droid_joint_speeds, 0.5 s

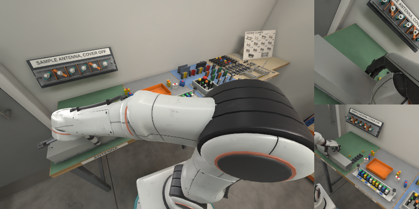R joints -53 -6 124 -57 51 56, 427 330 72, 3 -8 -100, 99 16 2, 97, tips 22 7 177, 34 125 178, 9 125 178, -14 57 89, -31 56 81. Torso joints 394. Base. Camera 17 132 611, 67 -23 -71, -32 -95 0

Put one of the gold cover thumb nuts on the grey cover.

[0.00, -0.07, -0.10, 0.07, 0.15, -0.20, 0.30, 0.000, 0.002, 0.000, 0.000, 0.000, 0.000, 0.000, 0.000, 0.000, 0.000, 0.001, 0.007, 0.001, 0.000, 0.007, 0.000, 0.000, 0.000, 0.000]
